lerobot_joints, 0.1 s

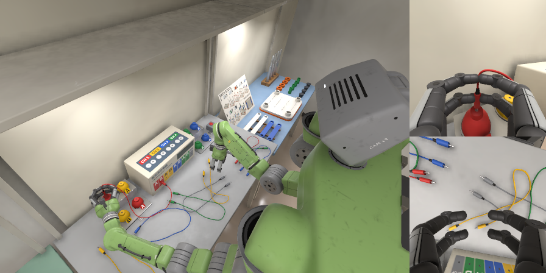R joints 8 -28 76 65 119 149 6, 443 -249 101, 0 0 -100, -26 97 0, 33, tips 18 -25 131, 18 24 131, -18 24 130, -18 -25 131. L joints 14 21 15 44 115 -46 -4, 779 211 143, 91 -41 0, -41 -91 1, 0, tips 18 7 130, 18 -6 131, -18 -10 129, -18 10 129. Torso joints 716. Base. Camera 112 393 977, 41 -61 -68, -82 -58 3
{"right_j1.pos": 8.0, "right_j2.pos": -28.1, "right_j3.pos": 76.0, "right_j4.pos": 64.9, "right_j5.pos": 119.2, "right_j6.pos": 148.6, "right_j7.pos": 6.3, "right_grip.pos": 26, "right_thumb_x.pos": 18.4, "right_thumb_y.pos": -24.8, "right_thumb_z.pos": 130.7, "right_index_x.pos": 18.4, "right_index_y.pos": 24.4, "right_index_z.pos": 130.8, "right_middle_x.pos": -18.4, "right_middle_y.pos": 24.3, "right_middle_z.pos": 130.3, "right_ring_x.pos": -18.4, "right_ring_y.pos": -24.8, "right_ring_z.pos": 130.5, "left_j1.pos": 13.9, "left_j2.pos": 20.9, "left_j3.pos": 15.2, "left_j4.pos": 44.2, "left_j5.pos": 114.6, "left_j6.pos": -45.6, "left_j7.pos": -3.7, "left_grip.pos": 0, "left_thumb_x.pos": 18.5, "left_thumb_y.pos": 7.1, "left_thumb_z.pos": 130.2, "left_index_x.pos": 18.4, "left_index_y.pos": -5.7, "left_index_z.pos": 130.5, "left_middle_x.pos": -18.4, "left_middle_y.pos": -10.4, "left_middle_z.pos": 128.5, "left_ring_x.pos": -18.4, "left_ring_y.pos": 10.1, "left_ring_z.pos": 128.5, "t1.pos": 716.3, "forward.pos": 0.0, "left.pos": 0.0, "turn_left.pos": 0.0}

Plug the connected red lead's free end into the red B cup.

{"right_j1.pos": 8.0, "right_j2.pos": -28.1, "right_j3.pos": 76.0, "right_j4.pos": 64.8, "right_j5.pos": 119.2, "right_j6.pos": 148.6, "right_j7.pos": 6.4, "right_grip.pos": 27, "right_thumb_x.pos": 18.4, "right_thumb_y.pos": -24.8, "right_thumb_z.pos": 130.7, "right_index_x.pos": 18.4, "right_index_y.pos": 24.4, "right_index_z.pos": 130.8, "right_middle_x.pos": -18.4, "right_middle_y.pos": 24.8, "right_middle_z.pos": 130.1, "right_ring_x.pos": -18.4, "right_ring_y.pos": -24.7, "right_ring_z.pos": 130.6, "left_j1.pos": 13.9, "left_j2.pos": 21.1, "left_j3.pos": 14.8, "left_j4.pos": 43.9, "left_j5.pos": 115.0, "left_j6.pos": -45.7, "left_j7.pos": -4.2, "left_grip.pos": 0, "left_thumb_x.pos": 18.5, "left_thumb_y.pos": -12.0, "left_thumb_z.pos": 115.0, "left_index_x.pos": 18.4, "left_index_y.pos": 23.3, "left_index_z.pos": 105.1, "left_middle_x.pos": -18.4, "left_middle_y.pos": 16.3, "left_middle_z.pos": 108.7, "left_ring_x.pos": -18.4, "left_ring_y.pos": -16.5, "left_ring_z.pos": 107.7, "t1.pos": 716.2, "forward.pos": -0.1, "left.pos": 0.0, "turn_left.pos": 0.0}
